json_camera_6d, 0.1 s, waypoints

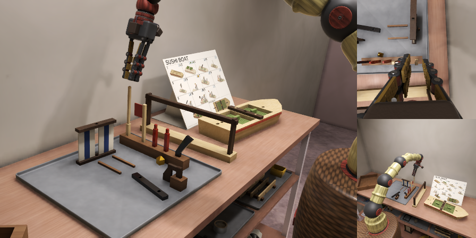R -161 -151 1215, -26 96 10, -79 -27 54, 25. Camera 562, 8 -93 -35
{"arm": {"position": [-0.161, -0.151, 1.215], "rotation": [-0.550, -0.058, -0.833, -0.794, -0.272, 0.544], "gripper": 0.025}}

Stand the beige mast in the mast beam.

{"arm": {"position": [-0.162, -0.130, 1.224], "rotation": [-0.552, -0.064, -0.831, -0.792, -0.272, 0.547], "gripper": 0.025}}
